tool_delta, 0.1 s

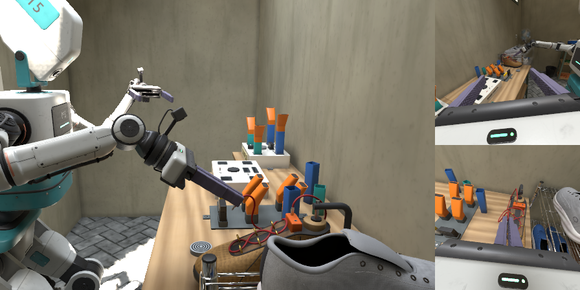R 41 257 631, 83 56 10, 11 2 -99, 5. L -257 108 1340, 49 15 -86, -86 -7 -50, 128. Base. Camera 431, 0 22 98, 100 -1 0

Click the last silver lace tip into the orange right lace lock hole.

R545521516503521496495 L500500500 B500500500
